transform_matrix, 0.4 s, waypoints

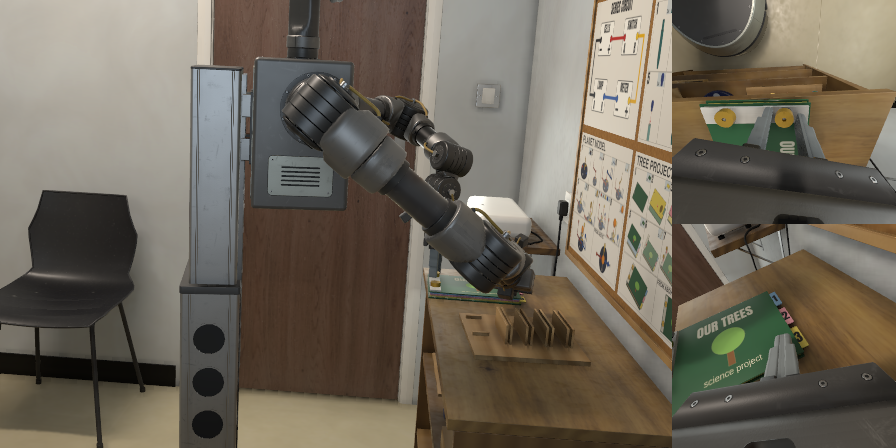R 577 153 32, 41 75 -51, 88 -48 0, 0. L 420 289 38, 0 0 -100, 43 90 0, 32. Base. Camera -36 -1546 544, 11 97 -21, 99 -10 5
right matrix: 0.242 0.879 0.411 0.577 0.453 -0.477 0.753 0.153 0.858 0.004 -0.514 0.032; gripper: 0.000
left matrix: -0.904 0.428 0.000 0.420 0.428 0.904 0.003 0.289 0.001 0.003 -1.000 0.038; gripper: 0.032
base: 0.000 0.000 0.000

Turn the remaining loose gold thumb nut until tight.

right matrix: 0.251 0.879 0.406 0.577 0.467 -0.477 0.744 0.151 0.848 0.003 -0.530 0.024
left matrix: -0.994 0.106 -0.001 0.421 0.106 0.994 0.002 0.289 0.001 0.002 -1.000 0.038; gripper: 0.014
